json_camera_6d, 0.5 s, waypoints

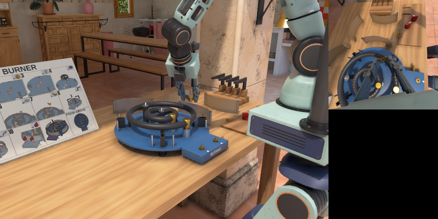R 91 -50 1040, 20 61 77, 93 12 -34, 35. Base. Camera 462, 0 -94 -34
{"arm": {"position": [0.091, -0.050, 1.040], "rotation": [0.296, -0.786, 0.542, 0.933, 0.119, -0.339], "gripper": 0.035}, "base": [0.000, 0.000, 0.000]}

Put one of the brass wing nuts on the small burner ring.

{"arm": {"position": [-0.012, -0.036, 1.015], "rotation": [0.162, -0.903, 0.397, 0.973, 0.080, -0.215], "gripper": 0.029}, "base": [0.000, 0.000, 0.000]}
